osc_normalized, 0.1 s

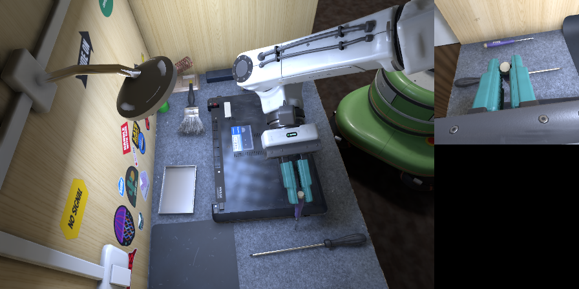R 885 -96 871, 62 67 -41, 73 -68 0, 14. Camera 1089 -46 1353, -34 -42 -84, -65 75 -11

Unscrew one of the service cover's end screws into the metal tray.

[0.002, 0.003, -0.003, -0.120, 0.107, 0.001, 0.74]
